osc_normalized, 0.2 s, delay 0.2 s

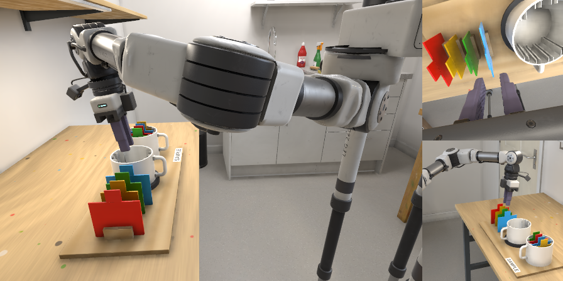R 724 -56 183, -15 0 -99, 0 -100 0, 22. Base. Camera 544 486 412, -3 -92 -39, -100 4 -2

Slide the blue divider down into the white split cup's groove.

[0.000, 0.000, 0.000, 0.000, 0.000, 0.000, 0.59, 0.000, 0.000, 0.000]
